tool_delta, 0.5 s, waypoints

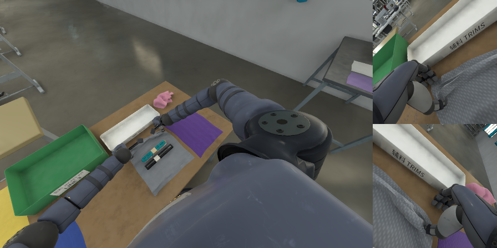R -188 734 460, -2 100 2, -74 -2 67, 43, tips 15 15 124, 21 73 125, 4 72 125, -12 73 121, -27 75 110. L -357 735 278, -1 100 2, 74 2 -67, 42, tips 15 -16 124, 21 -73 125, 4 -72 125, -13 -73 122, -27 -75 109. Base. Head -40 56. Camera 750, 0 83 56, 100 0 0

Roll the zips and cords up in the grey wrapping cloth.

R501504502501500500511t500494501i500507500m500507500r500507500l500507500 L500494500499499500512t500507500i500493500m500493500r500493500l500493500 B500500500
